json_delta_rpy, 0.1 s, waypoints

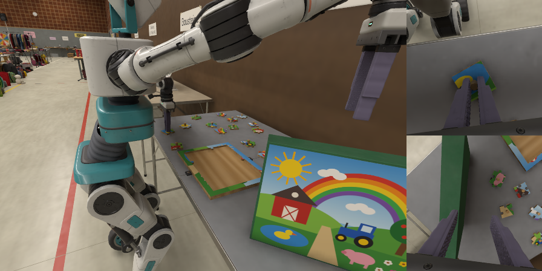R 436 -603 358, 1 0 -100, 75 66 1, 58. L 275 228 22, 0 0 -100, 0 100 0, 12. Base. Camera -20 -818 458, 41 82 -40, 90 -43 4

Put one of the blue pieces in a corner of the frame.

{"right": {"position": {"x": 0.0, "y": 0.0, "z": -0.1}, "rotation": {"roll": 0.2, "pitch": 0.4, "yaw": 0.3}}, "left": {"position": {"x": 0.5, "y": -4.1, "z": 26.5}, "grip": 0.00}}
